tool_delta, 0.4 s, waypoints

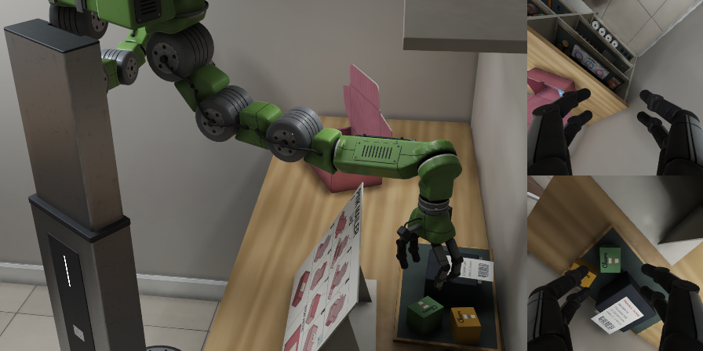R 314 928 1265, 0 100 0, -60 0 80, 75, tips 18 -45 147, 18 45 147, -18 46 146, -18 -46 147. L -216 843 2234, 47 88 -4, -44 27 86, 70, tips 18 43 147, 18 -43 147, -18 -43 147, -18 43 147. Base. Camera 1931, -1 48 88, 100 3 0

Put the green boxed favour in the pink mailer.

R514492533500500500486t500508500i500490500m500490500r500510500 L500500500500500500499t500500499i500500500m500500500r500500499 B500500500
